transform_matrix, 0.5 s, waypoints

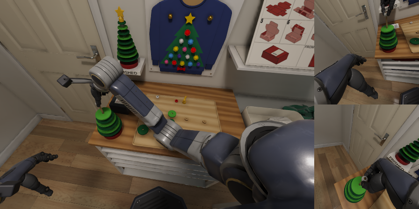R 529 72 249, -3 28 -96, 100 9 0, 8, tips 15 30 124, 15 61 126, 7 45 64, -10 41 58, -22 41 52. L 332 272 167, 0 -26 -97, -100 0 0, 96, tips 15 12 123, 21 -106 124, 4 -106 125, -13 -107 122, -28 -104 102. Base. Head -22 50. Camera 104 -27 655, 59 -24 -77, -37 -93 0
right matrix: -0.086 0.996 -0.029 0.529 0.957 0.091 0.275 0.072 0.277 -0.004 -0.961 0.249; gripper: 0.008; thumb: 0.015 0.030 0.124; index: 0.015 0.061 0.126; middle: 0.007 0.045 0.064; ring: -0.010 0.041 0.058; little: -0.022 0.041 0.052
left matrix: -0.002 -1.000 -0.003 0.332 -0.966 0.003 -0.258 0.272 0.258 0.002 -0.966 0.167; gripper: 0.096; thumb: 0.015 0.012 0.123; index: 0.021 -0.106 0.124; middle: 0.004 -0.106 0.125; ring: -0.013 -0.107 0.122; little: -0.028 -0.104 0.102
base: 0.000 0.000 0.000
head: -0.384 0.872

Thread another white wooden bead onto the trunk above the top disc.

right matrix: -0.086 0.996 -0.031 0.530 0.930 0.091 0.357 0.072 0.358 0.002 -0.934 0.225; gripper: 0.000; thumb: 0.015 0.037 0.122; index: 0.016 0.055 0.123; ring: -0.010 0.042 0.058; little: -0.021 0.041 0.052
left matrix: -0.002 -1.000 -0.002 0.332 -0.966 0.003 -0.258 0.272 0.258 0.001 -0.966 0.167
